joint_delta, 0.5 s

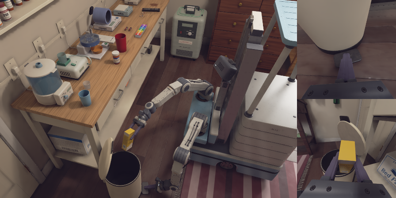R joints -54 52 56 97 16 79, 691 488 497, 32 92 -24, 94 -33 -2, 39. L joints 79 82 94 104 55 6, 554 585 29, 83 9 -56, 11 -99 0, 0. Torso joints 27. Camera 310 1241 1668, 22 -67 -71, -96 -30 -1

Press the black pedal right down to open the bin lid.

R450717288916511092495 L494507495502486504500
